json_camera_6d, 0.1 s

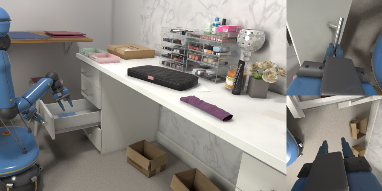R -493 74 1659, 27 83 49, 81 -47 35, 45. L -754 180 1877, 56 58 59, -64 76 -14, 12. Base. Camera 1126, 6 -94 -32
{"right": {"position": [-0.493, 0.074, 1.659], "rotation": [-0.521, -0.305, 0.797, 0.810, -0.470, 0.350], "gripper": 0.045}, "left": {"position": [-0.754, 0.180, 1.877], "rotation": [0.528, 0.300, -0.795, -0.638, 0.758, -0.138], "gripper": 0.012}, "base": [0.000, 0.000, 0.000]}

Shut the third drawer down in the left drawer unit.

{"right": {"position": [-0.493, 0.074, 1.659], "rotation": [-0.521, -0.305, 0.797, 0.810, -0.470, 0.350], "gripper": 0.045}, "left": {"position": [-0.753, 0.180, 1.878], "rotation": [0.522, 0.307, -0.796, -0.643, 0.754, -0.130], "gripper": 0.000}, "base": [0.000, 0.000, 0.000]}
